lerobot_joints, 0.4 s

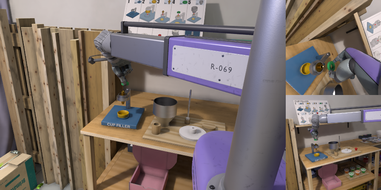R joints -49 89 240 -40 -74 42, 641 500 1002, 4 -35 -94, 99 10 0, 6, tips 13 37 122, 15 82 123, 6 34 79, -8 30 71, -18 31 64. Torso joints 711. Camera -269 268 1300, 92 15 -36, 17 -99 3
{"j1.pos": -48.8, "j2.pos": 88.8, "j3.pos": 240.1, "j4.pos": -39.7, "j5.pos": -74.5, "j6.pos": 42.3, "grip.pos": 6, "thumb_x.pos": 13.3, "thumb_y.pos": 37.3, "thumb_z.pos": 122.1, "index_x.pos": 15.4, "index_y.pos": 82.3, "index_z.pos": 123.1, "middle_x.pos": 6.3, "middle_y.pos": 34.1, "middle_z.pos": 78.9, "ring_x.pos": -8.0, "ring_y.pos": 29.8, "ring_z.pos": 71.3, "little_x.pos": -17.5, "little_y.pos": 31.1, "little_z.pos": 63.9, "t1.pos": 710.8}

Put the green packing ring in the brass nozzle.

{"j1.pos": -49.3, "j2.pos": 87.9, "j3.pos": 234.4, "j4.pos": -38.8, "j5.pos": -71.4, "j6.pos": 40.1, "grip.pos": 0, "thumb_x.pos": 13.6, "thumb_y.pos": 41.8, "thumb_z.pos": 120.7, "index_x.pos": 15.3, "index_y.pos": 78.6, "index_z.pos": 123.9, "middle_x.pos": 6.2, "middle_y.pos": 34.1, "middle_z.pos": 78.8, "ring_x.pos": -8.3, "ring_y.pos": 29.4, "ring_z.pos": 71.0, "little_x.pos": -16.8, "little_y.pos": 31.2, "little_z.pos": 64.4, "t1.pos": 710.8}
